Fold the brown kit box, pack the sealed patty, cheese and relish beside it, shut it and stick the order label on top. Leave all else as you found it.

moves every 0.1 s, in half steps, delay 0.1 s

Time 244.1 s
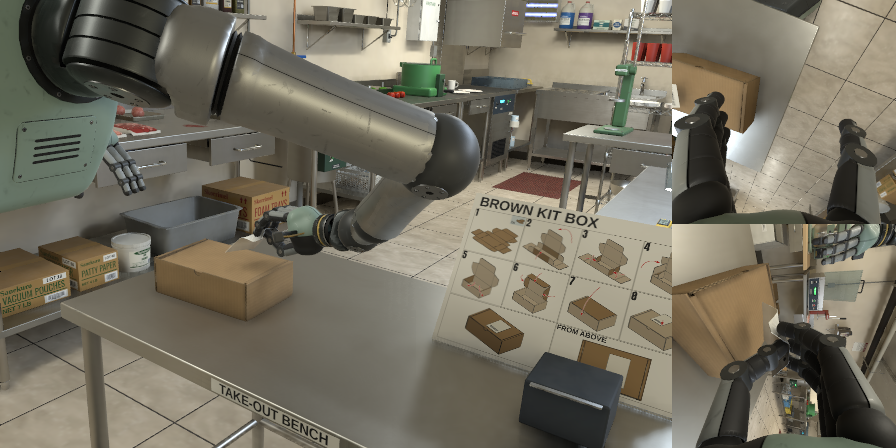C517 R466592540422525558479403515000t500495643i523502644m500509647r477505645e526532435 L380581565520598493408521533126t500576645i523426647m500426647r477426647e300499541

R428516556498480499500
R456520530500490500500
R481512510
hold
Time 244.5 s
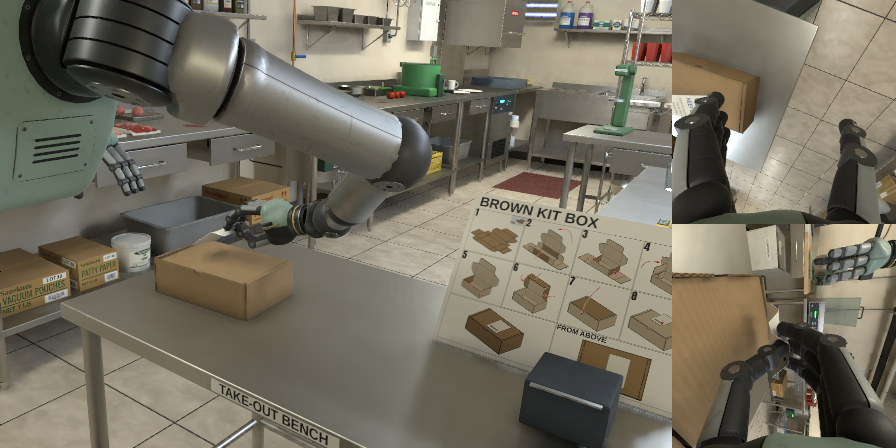C517 R453596551415526547478403513000t500495643i523502644m500509647r477505645e519535448 L380581565520598493408521533126t500576645i523426647m500426647r477426647e299499541

hold
hold
hold
hold
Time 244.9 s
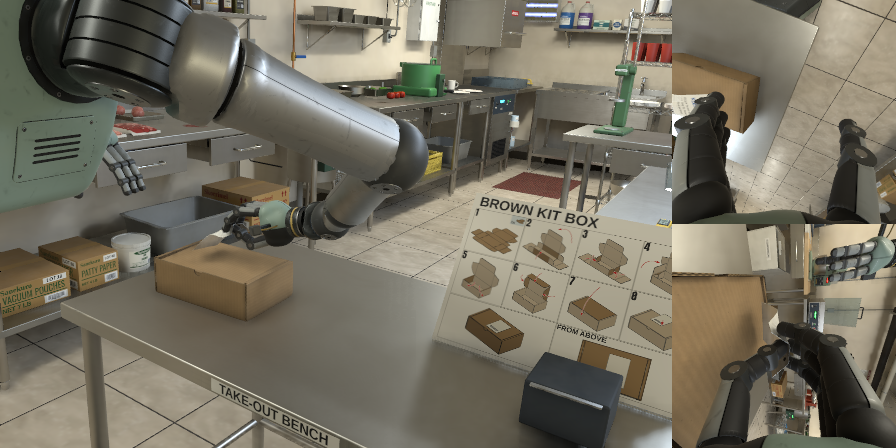C517 R453596551416526547478403513000t500495643i523502644m500509647r477505645e519535448 L380581565520598493408521533126t500576645i523426647m500426647r477426647e299499541

R503498495
hold
hold
hold
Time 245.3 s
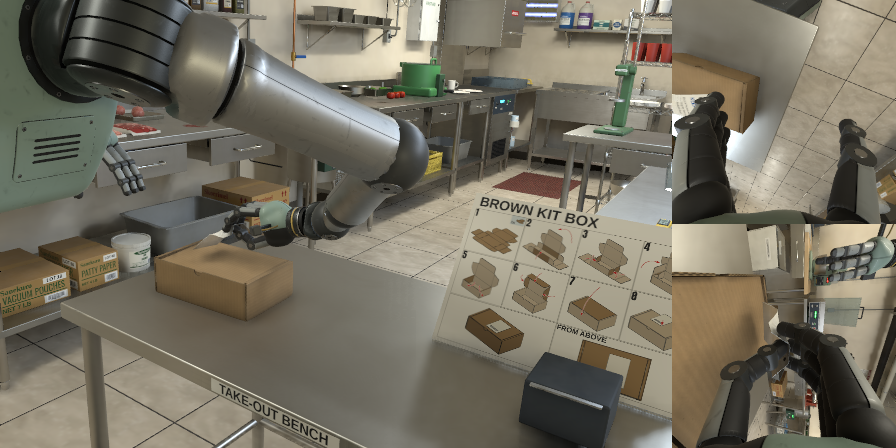C517 R453596551416526547478403513000t500495643i523502644m500509647r477505645e519535448 L380581565520598493408521533126t500576645i523426647m500426647r477426647e299499541

hold
R503514495499500497500
R507528492498502492500e497496510
R509534491493502484500
